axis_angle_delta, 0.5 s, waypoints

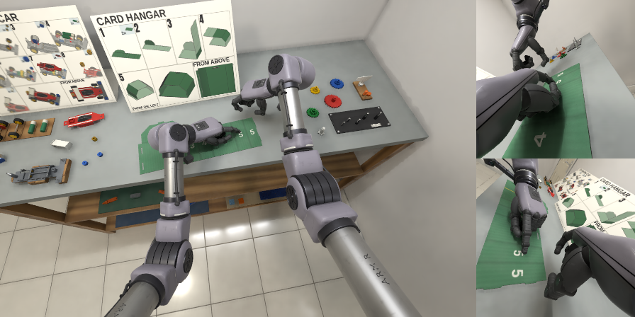R 685 -65 825, 4 10 -99, 34 93 10, 24, tips 16 19 109, 23 74 110, 5 44 75, -11 40 66, -27 38 59. L 606 30 763, 12 -36 -92, -49 79 -37, 0, tips 33 -78 95, 27 -112 121, 5 -40 64, -11 -37 59, -27 -36 55. Base. Head -3 64. Camera 223 -3 1402, 44 -2 -90, -5 -100 0

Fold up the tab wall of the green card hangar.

right position: 0.1 -0.3 -1.7; gripper: 2.4; thumb: 0.0 -0.1 0.0; index: 0.0 -0.1 0.0; middle: 0.0 0.0 0.0; ring: 0.0 0.0 0.0; little: 0.0 0.0 0.0
left position: -0.2 0.0 -0.6; rotation: 0.76 0.56 -0.32 1.1; thumb: -0.1 0.1 0.1; index: -0.1 1.1 0.3; middle: 0.0 0.0 0.0; ring: 0.0 0.1 0.1; little: 0.0 0.0 0.0
base: 0.0 0.0 0.0
head: -0.1 0.0
